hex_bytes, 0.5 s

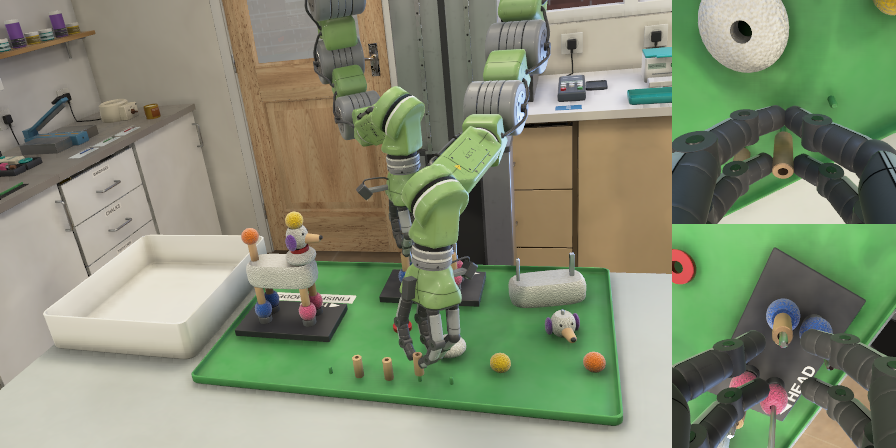R 67 533 1092, 0 100 0, -19 0 98, 22, tips 19 -19 146, 18 19 147, -18 19 146, -18 -19 146. L 55 596 830, -15 98 -9, 53 0 -85, 0, tips 18 6 147, 18 -6 147, -18 -14 147, -18 14 146. Base. Camera 647, -6 40 92, 99 15 0

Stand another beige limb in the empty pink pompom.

95B89A6A180D80DC4AD368008008008008008008008008008008008009FB61C422800800800FFF800800800800800800800800800800800800800800800
